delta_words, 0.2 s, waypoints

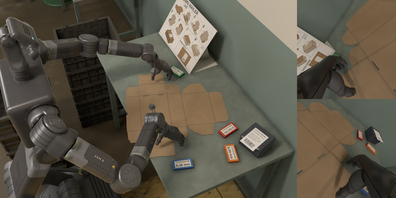R 55 1379 918, -17 98 -5, 95 18 25, 93, tips 15 -8 124, 21 99 126, 4 101 125, -12 102 122, -28 101 104. L 29 1379 1341, -19 98 8, -97 -17 -16, 73, tips 15 -3 125, 21 -91 125, 4 -91 125, -12 -91 122, -27 -89 109. Base. Camera 1415, -2 76 65, 100 3 0

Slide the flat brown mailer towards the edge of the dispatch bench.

R down 11 tipaway 0 open 1t500500500i500503499m500500500r500500500l500501500 L down 12 near 1 cw 1t500500500i500500499m500500500r500500500l499497499 B500500500
